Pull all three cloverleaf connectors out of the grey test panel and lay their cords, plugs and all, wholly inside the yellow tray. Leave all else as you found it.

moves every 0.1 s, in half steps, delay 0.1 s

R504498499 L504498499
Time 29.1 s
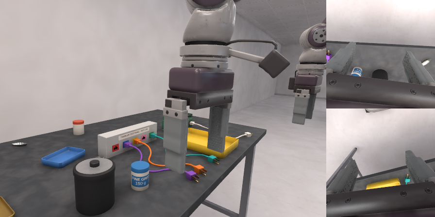C511 R603535397500600501429500429094e656438379 L513534322499600500429500429094e573444312

B504502502
B513507506
B526514512
B538521517
B546526521
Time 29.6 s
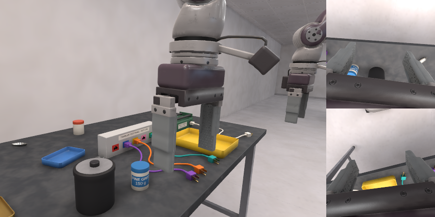C511 R595535397499600501431500427094e650438381 L506533321499600500431499428094e567444312

B551529523
B551529524
L504496499 B547527522
R506498499 B540522518
B531517514
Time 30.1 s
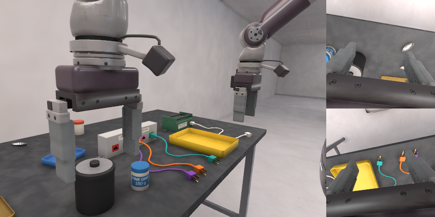C511 R558535399500600501437501422094e617438387 L476534316500600500437500422094e540444312

B518510508
hold
hold
hold
hold
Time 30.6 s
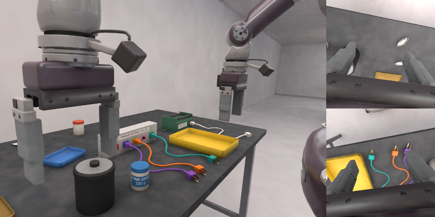C511 R551535399500600501439500421094e606438389 L471533314499600500439500421094e532444311

hold
hold
hold
hold
R489506517502500502460
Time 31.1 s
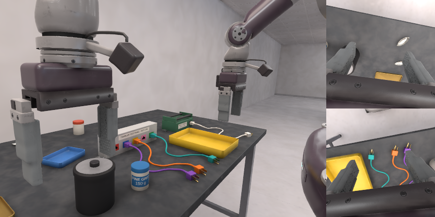C511 R550535399500600501439500421094e605438389 L470534314500600500439500421094e531444311

R469516537502500506460
R448526556505500508460
R436530573507500509482
R430534580509500511500
R430534582509498513500
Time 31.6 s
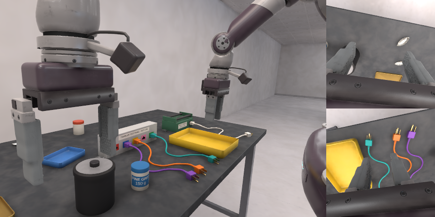C511 R538541412495600504439500421040e596442393 L470534314499600500439500421094e531444311

R432532580509498513500
R430532580511500513500
R428534580511500513500
R428534582509500513500
R428532582509500513500
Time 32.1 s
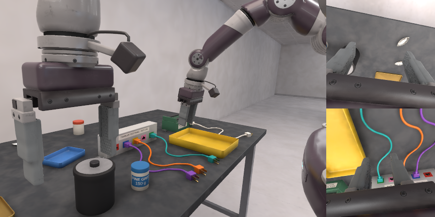C511 R519550434485598511440500420040e582454404 L470534314499600500439500421094e531444311

R430532580509498513500
R430532580511498513500
R432532578511500513500
R445526565509500511500
R462518547505500510500
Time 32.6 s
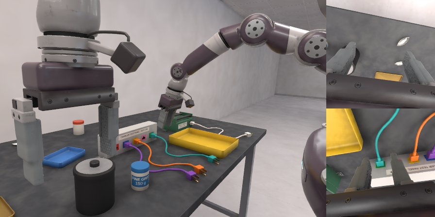C511 R500559454476595518440500420040e570471415 L470534314499600500439500421094e532444311

R480508526
R495502508502500504500
hold
R502496500 L502498500
hold
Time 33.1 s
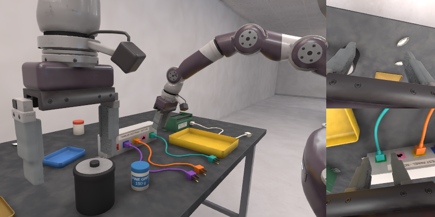C511 R496561459473594520440500420040e567478418 L470534314499600500439500421094e532444311

hold
R504498502
R504496502
hold
hold
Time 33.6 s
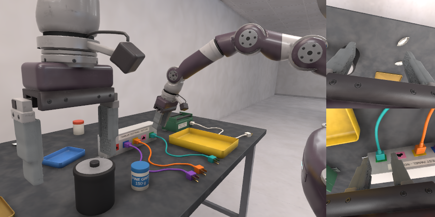C511 R496561459472594520440500420040e567477418 L470534314500600500439500421094e531444311

hold
R500508504
R495518506
R491530511
R487538513
R489538513
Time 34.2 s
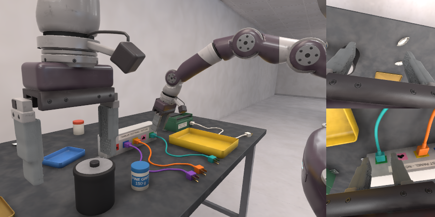C511 R495564461473594520440500420040e566482419 L470534314499600500439500421094e531444311

R493532511
R497524506
R498520502
R500514502
R502510502
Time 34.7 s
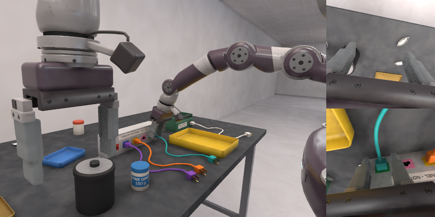C511 R492573463473594520440500420040e563490421 L470534314499600500439500421094e532444311

R502504500
R502500500
hold
R502498500500502500460
hold
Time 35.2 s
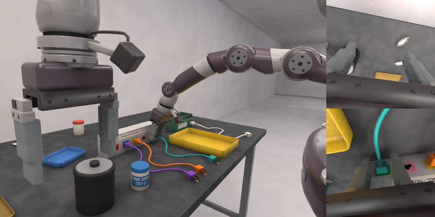C511 R492574463472594520440500420040e563492421 L470534314500600500439500421094e531444311

hold
hold
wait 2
R508498495
R513498491
R519498486
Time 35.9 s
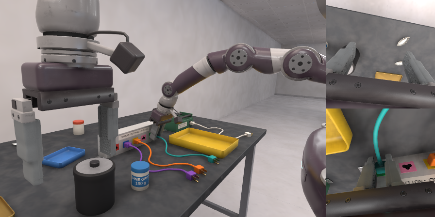C511 R492575463472594521439500420021e563491421 L470534314500600500439500421094e531444311

R525496484
R530496479
R530496479
hold
hold
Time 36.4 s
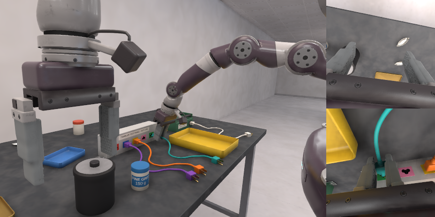C511 R496574460472594521440500420021e565486420 L471534314499600500439500421094e532444311

hold
hold
R504496500
R506490498502500502500
R506480498
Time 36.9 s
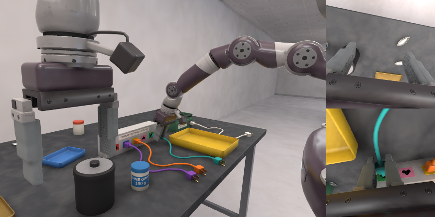C511 R496574460473594521440500420021e564486420 L470534314500600500439500421094e531444311

R506468498502500502500
R506454498502500504500
R511442493504500506500
R517428491505500508500
R523416486507500507500
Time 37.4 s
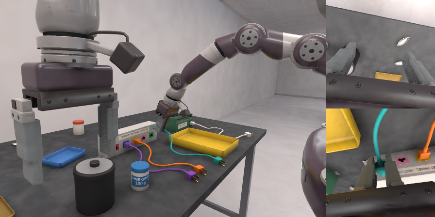C511 R498563459469592524440500420021e568477417 L470534314500600500439500421094e531444311

R527406482507500509500
R530400477507500509500
R536400475509500511500
R544404470509500511500
R549408464509500511500
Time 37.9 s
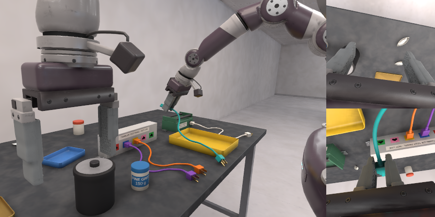C511 R505538453459586531440500420021e581457409 L470534314500600500439500421094e531444311

R551416464509500511500
R549424466507500511500
R544432468507500509500
R540442473507500507500
R534448477504500506500
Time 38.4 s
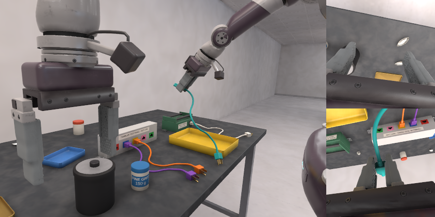C511 R518518444450578538440500420021e600442398 L470534314500600500439500421094e531444311

R528450480502500504500
R521450486
R514448497500500500500
R511450509
R516454521
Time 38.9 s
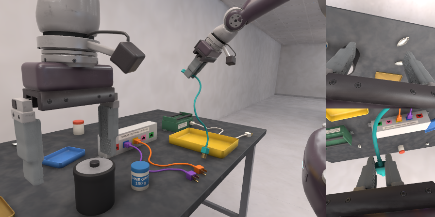C511 R523505440448576539440500420021e611437392 L470534314500600500439500421094e531444311

R521456534500498500500
R526460546
R535468557500498500500
R540478571500498500500
R547488582502496500500
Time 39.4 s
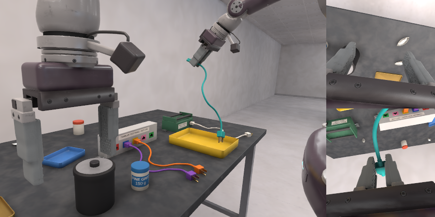C511 R530495451448576537442500419021e615435393 L470534314500600500439500421094e531444311

R552498590502496500500
R553506590502496500500
R551506582
R544506569502498500500
R537506555500498500500
